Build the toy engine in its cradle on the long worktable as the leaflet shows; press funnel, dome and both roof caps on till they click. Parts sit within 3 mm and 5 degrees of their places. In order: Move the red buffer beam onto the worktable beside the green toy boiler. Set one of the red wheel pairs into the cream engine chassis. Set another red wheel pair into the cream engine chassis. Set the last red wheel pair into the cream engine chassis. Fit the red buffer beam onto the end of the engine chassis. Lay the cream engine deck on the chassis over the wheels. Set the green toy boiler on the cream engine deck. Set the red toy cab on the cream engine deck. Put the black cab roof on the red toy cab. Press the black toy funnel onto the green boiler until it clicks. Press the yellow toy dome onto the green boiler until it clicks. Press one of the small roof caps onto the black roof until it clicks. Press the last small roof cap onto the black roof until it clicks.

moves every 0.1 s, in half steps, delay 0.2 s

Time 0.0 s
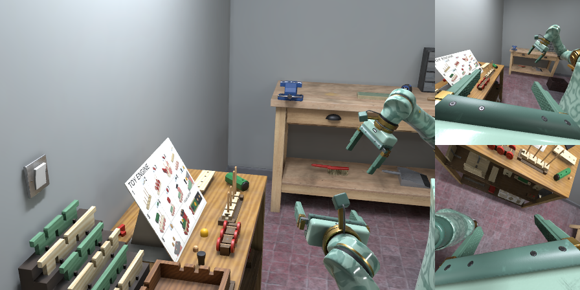C521 R615636587459590516467469589110e692627602 L561617469501507600599515498110e585662367

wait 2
R499500502499502502500
R495502504496502502500
R488502506493504502500e492508501
R484504508490506503500e489508502
R479506512489508504500e489512502
R473510512488510503500e482516504
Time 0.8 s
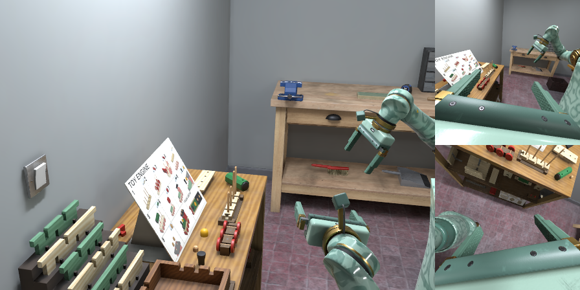C521 R613636588458590514470472591110e692628602 L561617469501507600599515498110e585662367

R469510512485510504500e479520504
R465512514484510505500e476518502
R460516513485512504500e472518504
R456518512485512504500e469516504
R452518511483512502500e466516505
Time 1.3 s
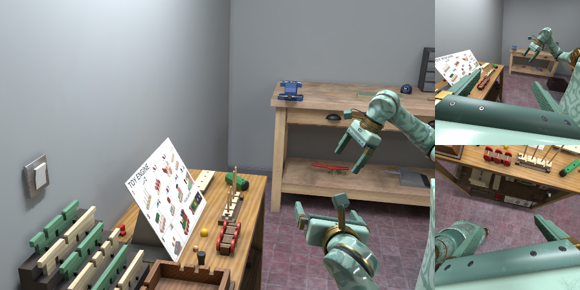C521 R604640592456589505480484597110e687632603 L561617469501507600599515498110e585662367

R449520512484512501500e461514506
R446520512487510500500e461510506
R443520509487510500500e459510504
R444520508490512500500e455504504
R445520506494512498500e456498505
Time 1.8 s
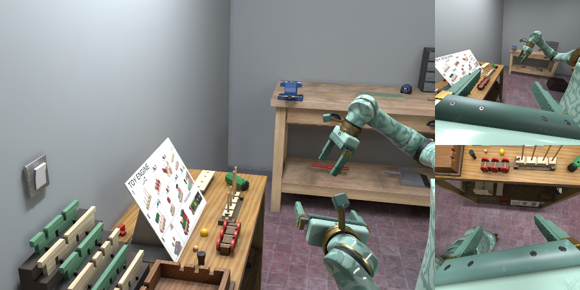C521 R590645595455589497491499600110e677635605 L561617469501507600599515498110e585662367

R447520507495510496500e456490505
R451518508497510498500e460490503 L501498498
R456514509500510497500e465488504
R460512510501510498500e466484502
R463510512502510497500e473484502
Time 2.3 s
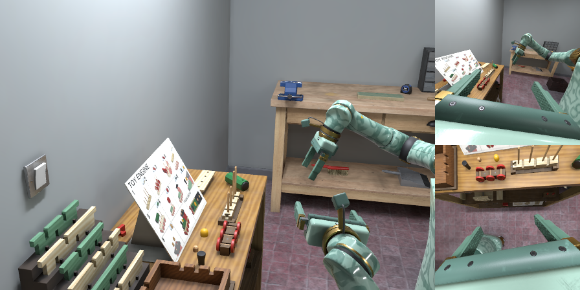C521 R576651597458591496501504600110e664634606 L561617469501507600599515498110e585662367

R470508513504508498500e476482502
R476506512504508498500e479484502
R479502512504506498500e482486501
R486502509504506498500e487488500
R491500506e493492500
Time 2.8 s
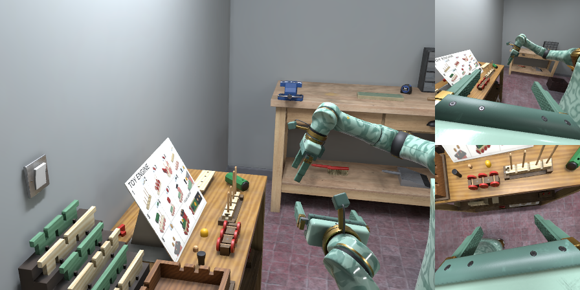C521 R567654601461592502509502600110e656630607 L561617469501507600599515498110e585662367

R496500505e497496500
R499500502
hold
hold
hold
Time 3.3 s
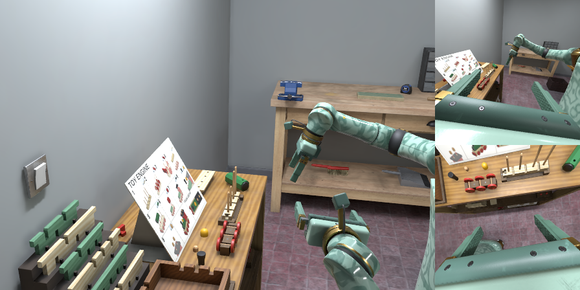C521 R565654602461592504511500599110e654628607 L561617469501507600599515498110e585662367

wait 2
B501497501
B502492504
B503486508
B505480511
B507474515
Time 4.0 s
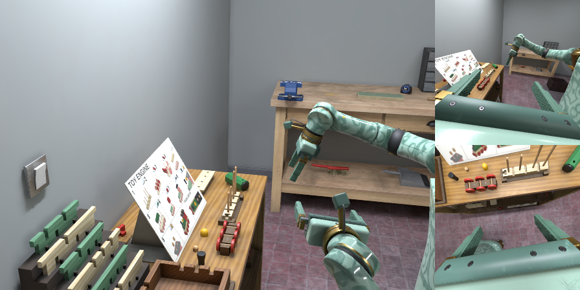C521 R564654603461592504511500599110e653628608 L561617470500507600599515499110e586662368

B509469518
B510464520
B511459523
B513453526
B514449528
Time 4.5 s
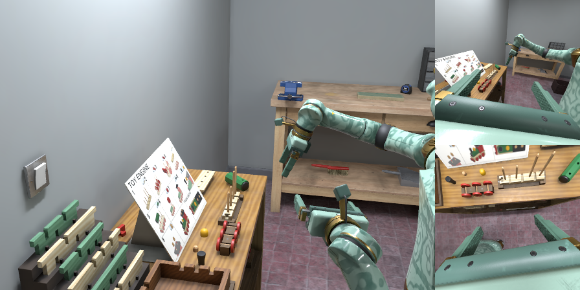C521 R557654613461592502505500600110e646628623 L561617480494507600599515505110e593662379

B515446530
B516442533
B518438535
B518436536
B519434537
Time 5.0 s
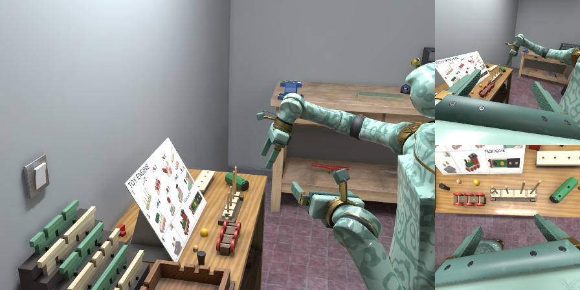C521 R543654630461592497494500600110e630628650 L562617498483507598598515516110e604662402

B519433538
B520431538
B520430539
B520430539
B520431539
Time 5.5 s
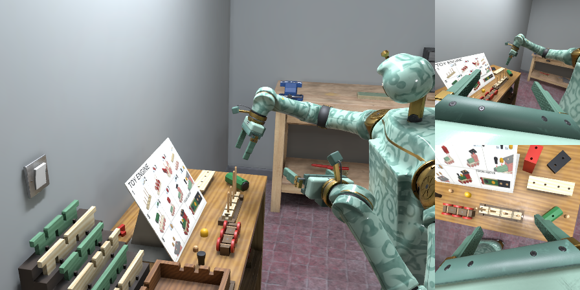C521 R521654650462592492480500598110e604628682 L559617522469507595594515529110e615662433

B520432538
B519433538
B519435536
B518437535
B517440533
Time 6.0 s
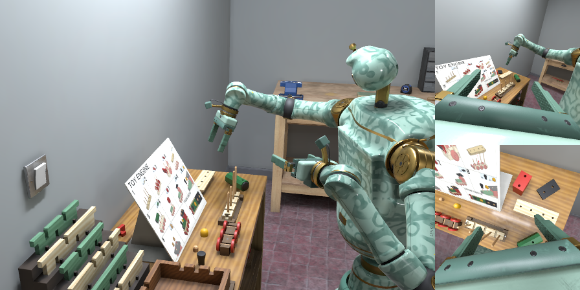C521 R496654667464592486465500594110e574628711 L552617546456507589589515543110e621662466

B516444532
B515448530
L501500498 B513452527
B512456524
B510461522
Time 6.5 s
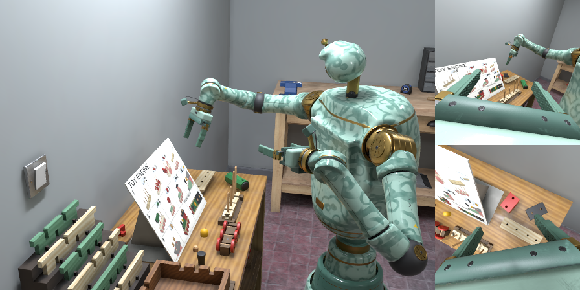C521 R473654678466592482454500589110e544628731 L544617565445507583583515554110e622662494

B509466519
B508472516
B506477512
B504483509
B503489506
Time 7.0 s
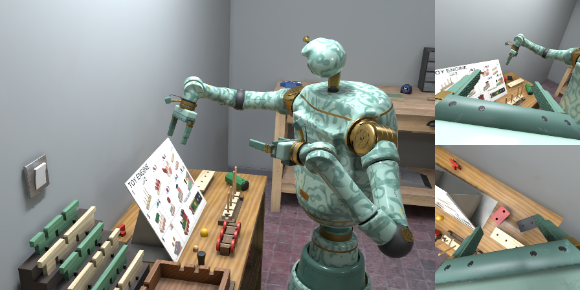C521 R458654684467592479447500585110e525628742 L538617577438507578578515560110e621662512

hold
R501498498
hold
hold
hold
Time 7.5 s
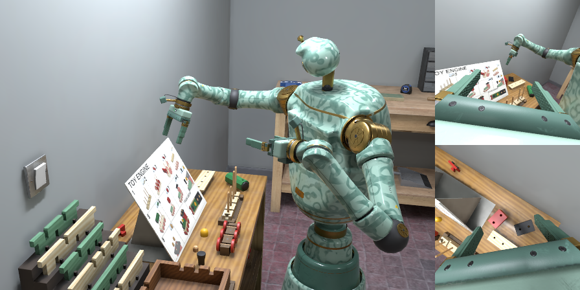C521 R454654685468592478445500584110e520628745 L536617579437507577577515562110e620662517

hold
hold
R496502495495494506460 L494504501494506495470
R490508490492488511460 L484508501487512488500
R485514486487484518463 L476512502478518483500
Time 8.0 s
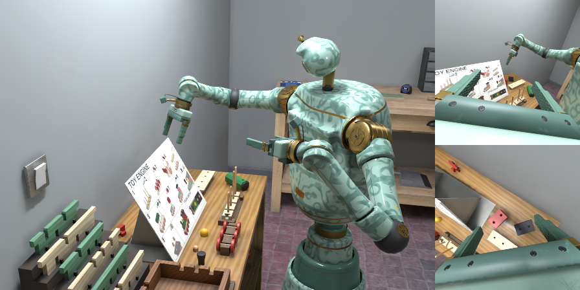C521 R454654685468592478445500584110e520628745 L536617579437507577577515562110e620662517

R483516482483480522500 L474516501471524478500
R484514481480478523500 L474516501467526478500
R484514478479478522500 L474516498466526479500
R485514476479478522500 L474516498466526482500
R486514475476478522500 L475514496465524484500
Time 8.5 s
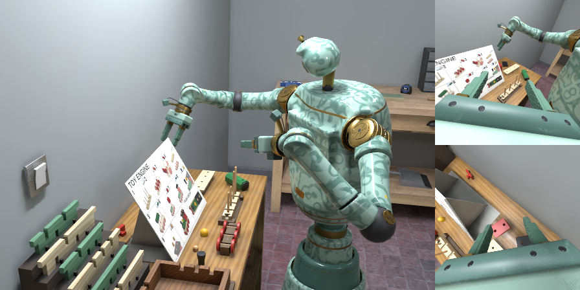C521 R450658681458582462432500574066e525632749 L530621580455534583589512543080e605648510

R488512473474480521500 L475512496464524485500
R488512473474480518500 L475512496462526487500
R489512472474478518500 L475514494463526490500
R490510470474478518500 L473514492462524491500
R491510466474480515500 L473512492460524493500
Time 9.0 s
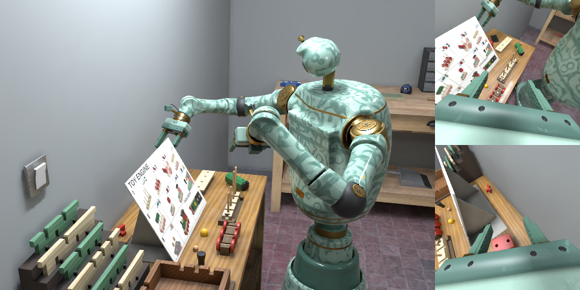C521 R446662674454562437419500559066e529639750 L523625579483566574598507516080e585630511

R490508463472480514500 L473512492461526496500
R490508463473480512500 L470510493464524498500
R492508461476480512500 L473510492466522499500
R491506458477480510500 L479508494473518500500
R491504456478482509500 L485504496482512501500
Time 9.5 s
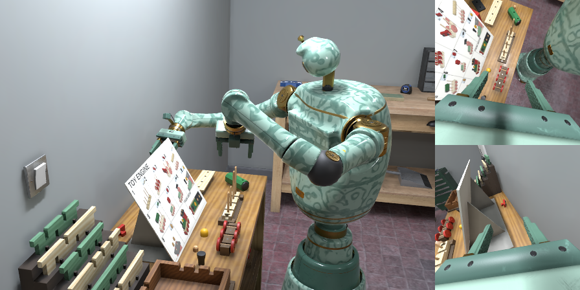C521 R443665665461538416409500542066e529652742 L515629577503588547599502490080e570612519

R491504448480482507500 L492502497
R491502446484484505500 L498500499
R490500450489488504500
R490500460496490502500
R494500478
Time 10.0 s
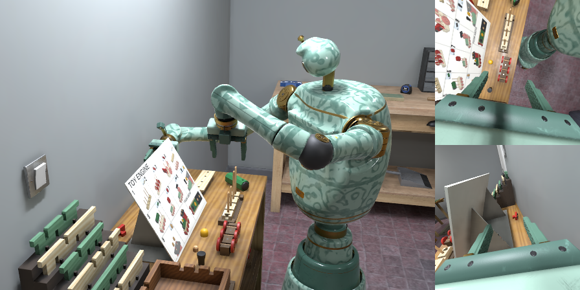C521 R440667651475517405403500525066e522660726 L511630576507594533598500480080e566604523

R499498494
R502498501500500500500
hold
hold
hold
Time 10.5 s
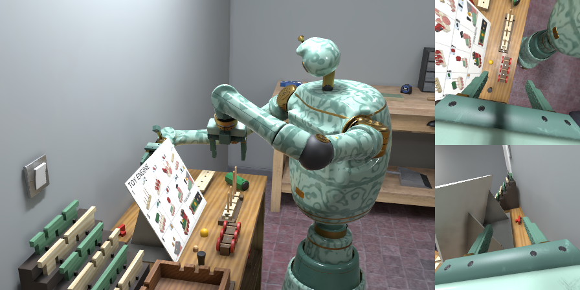C521 R439667646480515403402500521066e519660721 L511630576507594534598500480080e566605523

Re497490510
R503500500e493474522
Re490466527
Re489464524
Re489464522
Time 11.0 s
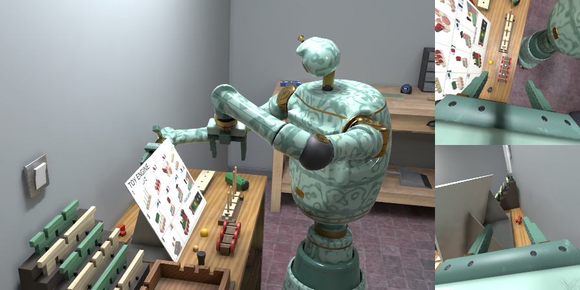C521 R439667646480515403402500521066e518657723 L511630576507594534598500480080e566604523

R502500501e488462519
Re488462516
Re489464512
Re488464509
Re488464506
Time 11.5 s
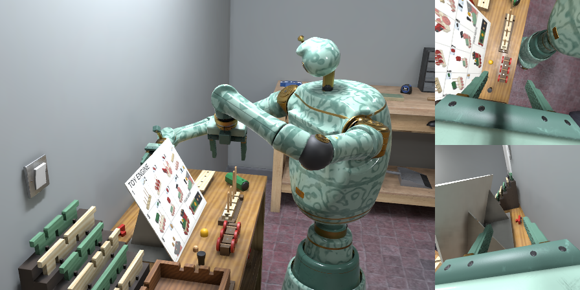C521 R439667646479515403402499521066e515647729 L511630576507594534598500480080e566605523

Re488466503
R502500501498500499500e489470502
R500500503
hold
hold
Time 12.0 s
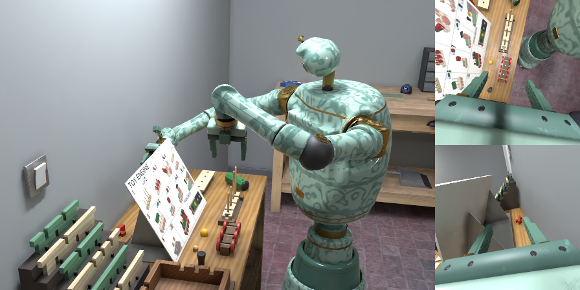C521 R439667646479515403402500521066e512638730 L511631576507594534598500480080e566605523

hold
R501498498 L500502500
L500506500
R502496501e500504507 L500512500e500504497
Re499508512 L503516500e499508494
Re498510513 L501518498e499512494
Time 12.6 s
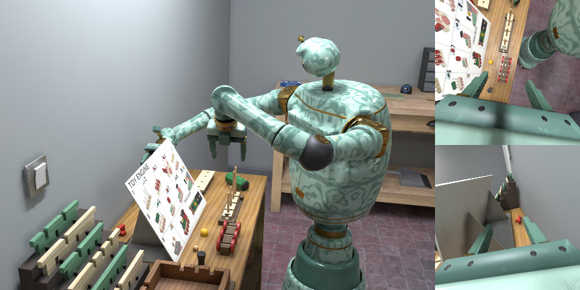C521 R438667646480515403402500521066e512637730 L511632576507594534598500480080e566605523

Re498510513 L500520500e496516495
Re498512513 L500526500e496522495
Re498514513 L500530500e496526492
Re496516515 L503534500e496530492
Re496518515 L503536500e494534491
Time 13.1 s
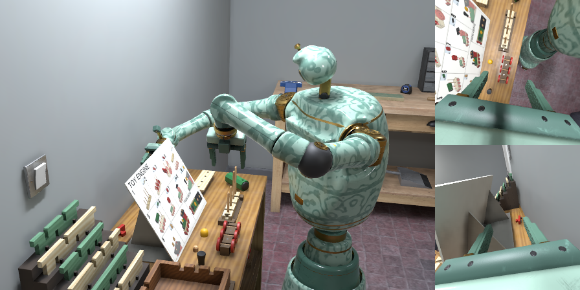C521 R439667646479515403402500521066e511640733 L511638576507594534598500480080e565609522

Re496520515 L500536500e492536491
Re496522515 L500538500501500498500e492538491
Re496522515 L502542501e490542490
Re496524515 L503542500e491544488
Re496524512 L501542498e491544488
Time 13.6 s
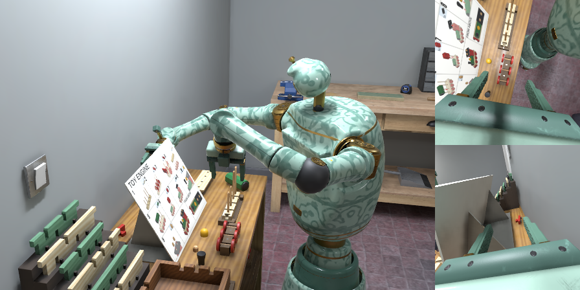C521 R439667646479515403402500521066e510645737 L510649576507594534598499480080e564619519

Re496524512 L500542500e491542488
Re497524510 L502542501e490542490
Re496524509 L503542500e491542488
Re496524509 L503540500e490542490
R502500501e496526509 L502540501e488542489
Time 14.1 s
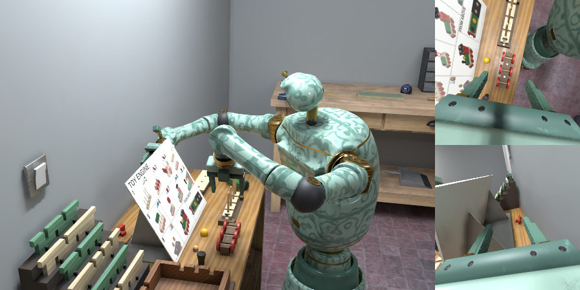C521 R438666646479515403402500521066e509652741 L510661576507594534598500480080e561631516

R502500501500500500500e494528508 L500536500e487540490
Re495528506 L503532500e487540490
Re495524504 L503530500e489536492
R503498500e495520504 L502528501e490530493
Re496520502 L502524501e492526494
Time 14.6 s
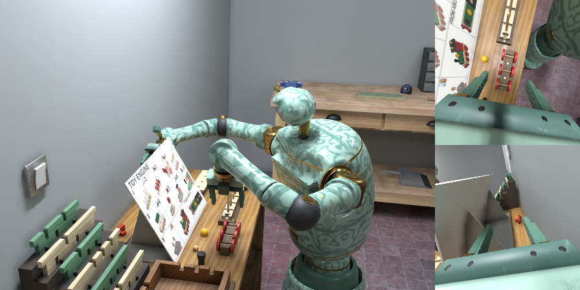C521 R438667646479515403402500521066e508659743 L511672576507594534598500480080e559643512

R500502500e496518502 L503520500e494522495
Re497512500 L503516500499500502500e496516495
Re497510500 L503512500e495512496
L502506501
hold
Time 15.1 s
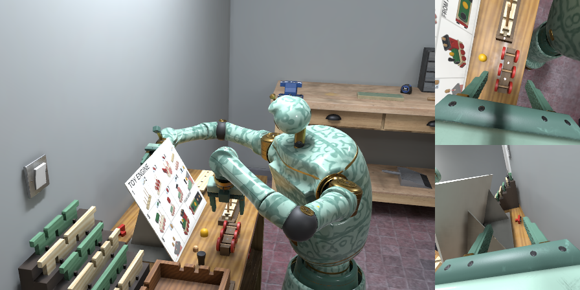C521 R438667646479515403402500521066e507664744 L511678576507594534598500480080e557649510

hold
hold
hold
R492498477
R485494454
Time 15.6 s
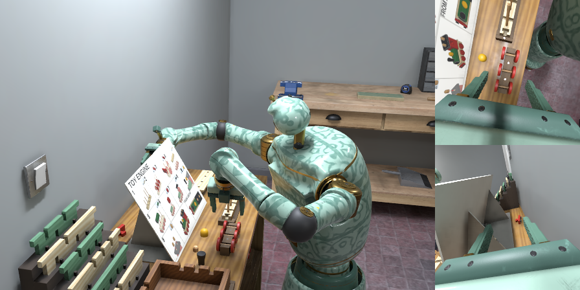C521 R439667646479515403402500521066e507664744 L511678576507594534598500480080e557650510

R480492437499500502500
R479490432497500500500 L503500500
R479492429500500500500
R479494429503500500500
R480498430504500498500
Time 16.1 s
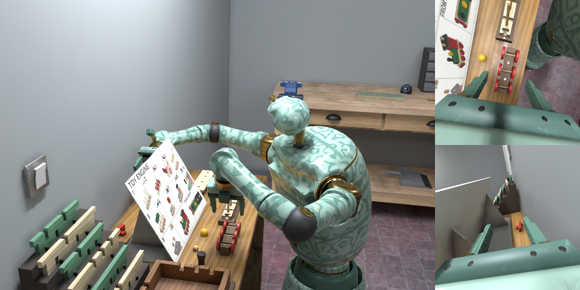C521 R434665631480513403402500520066e498664735 L511678576507594534598500480080e557650510

R482502434506502499500
R485508441508502499500
R487514445510500500500
R489522452510500500500
R492530457508502499500
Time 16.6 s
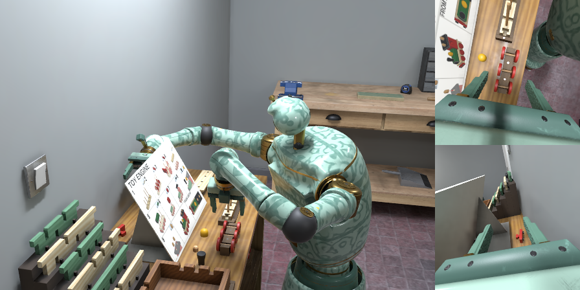C521 R428666613480519404402500520066e489662720 L511678576507594534598500480080e557650510

R492538464508502499500
R492542471508500499500
R491546478510500497500
R493546482510502497500
R495544486511504498500
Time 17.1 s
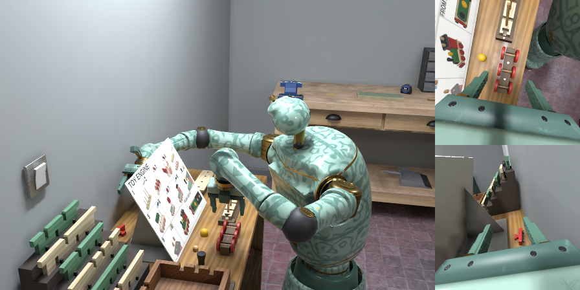C521 R425676603481527406402500520066e484661709 L511678576507594534598500480080e557650510

R494542491511504498500
R495536494511502498500
R496534492511502498500
R496532492510502497500e496490482
R498532493510502497500
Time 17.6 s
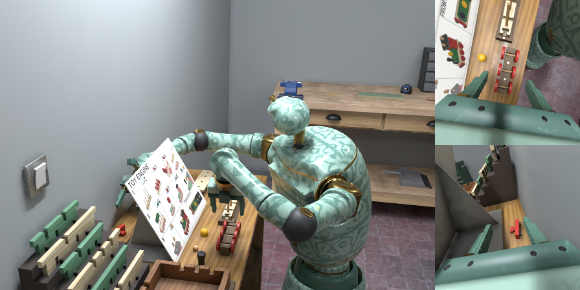C521 R423688599479537410402500522066e483662704 L511678576507594534598500480080e557650510

R499530492508502499500
R497526490506502499500
R499516494
hold
hold
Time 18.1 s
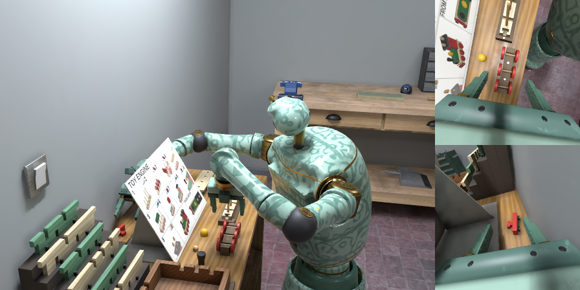C521 R422696597479544413403500524066e482662699 L511678576507594534598500480080e557651510

hold
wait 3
R502496501
hold
hold
hold
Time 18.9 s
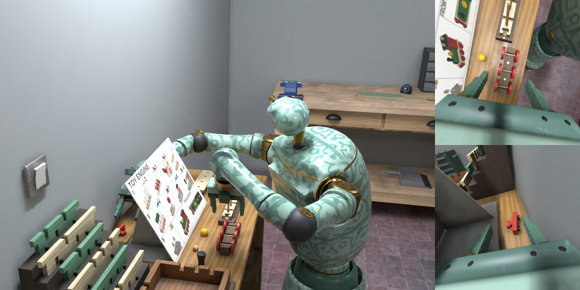C521 R422696597479544413403500524066e482662698 L511678576507594534598500480080e557651510

R500512493
R499524484
R499528482
R499526484
R500522487
R500518487
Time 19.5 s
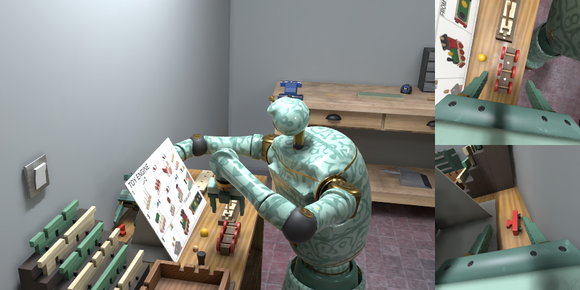C521 R422701594479544413403500524066e481665695 L511678576507594534598500480080e557651510

R499512492
R499508494
hold
R501502498
R502500501499500502460
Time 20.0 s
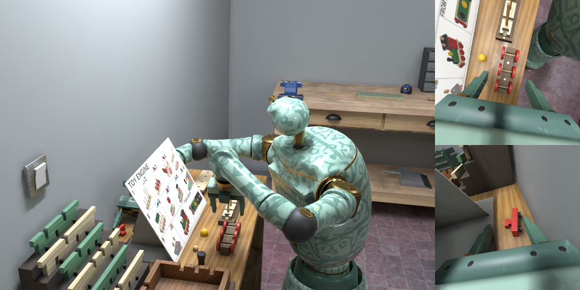C521 R421705591479544413403500524066e481668692 L511678576507594534598500480080e557651510

R502498501499500502460
R502498501500500500460
R501498498500500500473
hold
R502498501
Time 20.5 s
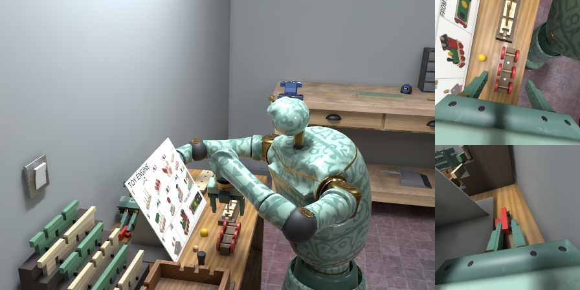C521 R421706591478544413403500524018e481669692 L511678576507594534598500480080e557651510

hold
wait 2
R502486507
R505474514
R508466519
R509460522
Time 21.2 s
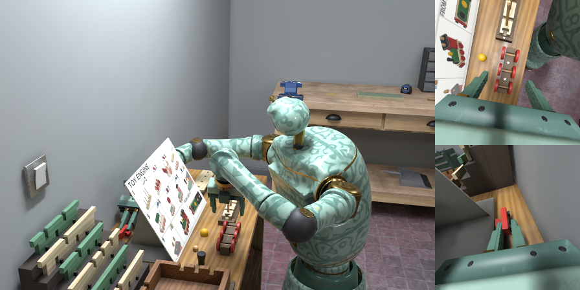C521 R421704592478543413403500524017e481668693 L511678576507594534598500480080e557651510

R509454522500498500500
R509450522497498500500
R508448519492498501500
R509446514486496502500
R509444512485496504500
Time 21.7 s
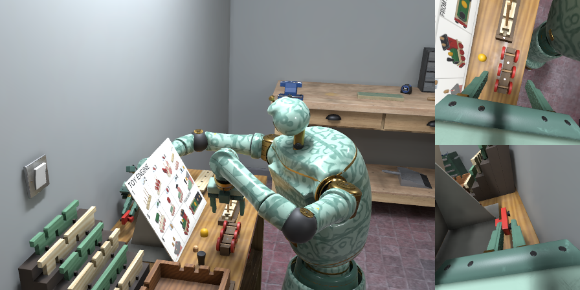C521 R423692598479542412403500523017e482661700 L511678576507594534598500480080e557651510

R509444514485496504500
R511438518483496502500
R512434527483498502500
R514436538486498505500
R516440549488500503500
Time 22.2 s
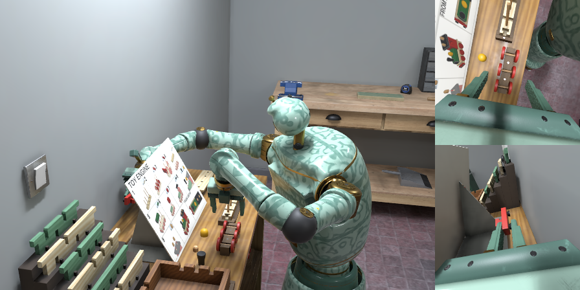C521 R426677602481528406402500520017e484661708 L511678576507594534598500480080e557651510

R517458563
R518476576497502500500e531492566
R517490583500504500500e537492568
R519498587504504498500
R522506587510504497500
